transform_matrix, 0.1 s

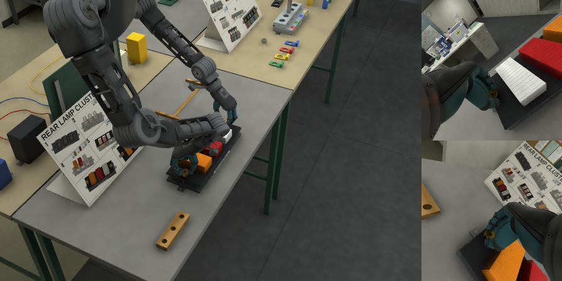R 250 -79 67, -1 0 -100, -99 -16 1, 20, tips 15 28 124, 24 63 125, 6 63 126, -10 41 60. L 334 219 64, 0 0 -100, -92 39 0, 21, tips 15 -26 124, 23 -62 125, 6 -62 126, -10 -41 61. Base. Camera 587 -1223 1280, -15 73 -67, 98 20 0
right matrix: 0.163 -0.987 -0.010 0.250 -0.987 -0.163 0.001 -0.079 -0.003 0.010 -1.000 0.067; gripper: 0.020; thumb: 0.015 0.028 0.124; index: 0.024 0.063 0.125; middle: 0.006 0.063 0.126; ring: -0.010 0.041 0.060
left matrix: -0.386 -0.922 0.001 0.334 -0.922 0.386 0.003 0.219 -0.003 0.000 -1.000 0.064; gripper: 0.021; thumb: 0.015 -0.026 0.124; index: 0.023 -0.062 0.125; middle: 0.006 -0.062 0.126; ring: -0.010 -0.041 0.061
base: 0.000 0.000 0.000

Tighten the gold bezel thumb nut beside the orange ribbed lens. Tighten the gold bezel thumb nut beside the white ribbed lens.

right matrix: -0.321 -0.947 -0.006 0.250 -0.947 0.321 0.006 -0.079 -0.004 0.008 -1.000 0.067; gripper: 0.005; thumb: 0.016 0.045 0.119; index: 0.023 0.055 0.123; middle: 0.006 0.053 0.122; ring: -0.010 0.042 0.057
left matrix: -0.390 -0.921 0.001 0.333 -0.921 0.390 0.004 0.219 -0.004 0.001 -1.000 0.064; gripper: 0.006; thumb: 0.016 -0.041 0.121; index: 0.022 -0.054 0.123; middle: 0.006 -0.053 0.122; ring: -0.010 -0.041 0.058
